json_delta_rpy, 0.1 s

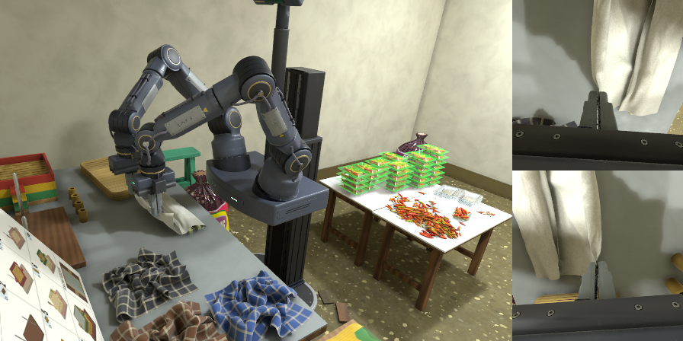R 509 -41 860, -5 0 -100, 100 6 -5, 2. L 496 114 857, -4 0 -100, -100 -6 4, 2. Base. Camera 836 997 1390, -57 -72 -39, -80 59 7

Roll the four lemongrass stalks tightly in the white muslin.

{"right": {"position": {"x": -7.2, "y": -0.2, "z": 6.0}, "rotation": {"roll": 0.0, "pitch": -0.1, "yaw": 0.0}, "grip": 0.03}, "left": {"position": {"x": -7.3, "y": 0.1, "z": 5.6}, "rotation": {"roll": -0.1, "pitch": -0.3, "yaw": 0.0}, "grip": 0.03}}
